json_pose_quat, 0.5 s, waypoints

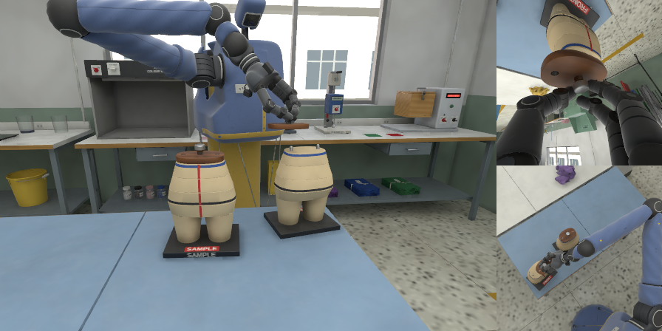R 713 -106 352, 51 46 -73, -46 86 22, 7, tips 0 -16 175, 15 22 179, -15 5 174. Base. Camera 1450 -513 445, -90 34 -29, 35 94 0
{"arm": {"position": [0.713, -0.106, 0.352], "rotation": [0.319, -0.189, 0.909, 0.188], "gripper": 0.007, "thumb": [0.000, -0.016, 0.175], "index": [0.015, 0.022, 0.179], "middle": [-0.015, 0.005, 0.174]}, "base": [0.000, 0.000, 0.000]}

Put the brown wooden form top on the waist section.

{"arm": {"position": [0.742, -0.062, 0.317], "rotation": [0.321, -0.189, 0.909, 0.188], "gripper": 0.000, "thumb": [0.000, -0.004, 0.171], "index": [0.015, 0.002, 0.171], "middle": [-0.015, 0.006, 0.174]}}
